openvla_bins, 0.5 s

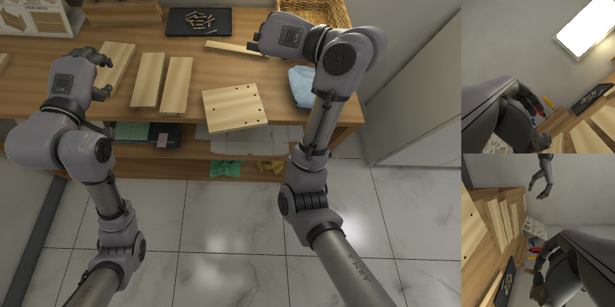R 77 -266 488, -19 -50 84, -96 -7 -26, 0, tips 15 37 108, 21 53 109, 5 45 65, -12 42 57, -28 40 52. L -293 -183 475, -4 -40 92, -9 92 39, 37, tips 15 -21 124, 23 -73 125, 5 -73 125, -13 -73 121, -33 -73 110. Base. Head 0 66. Camera 1310, 0 -41 -91

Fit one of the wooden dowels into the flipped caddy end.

128 156 187 128 128 128 0 128 128 128 128 128 128 128 128 128 128 128 128 128 128 128 128 128 128 128 128 128 97 128 128 128 128 128 128 128 128 128 128 128 128 128 128 128 128 128 128 128 128
